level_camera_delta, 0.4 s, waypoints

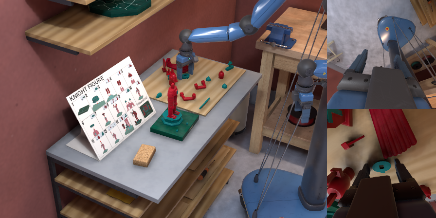R 123 1288 2184, 0 100 0, 74 -1 67, 73. L 591 1160 1645, 7 100 0, -8 1 100, 78. Base. Camera 2170, 0 57 82, 100 -1 0

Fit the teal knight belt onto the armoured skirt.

R500500500500500500460 L500500500 B500500500
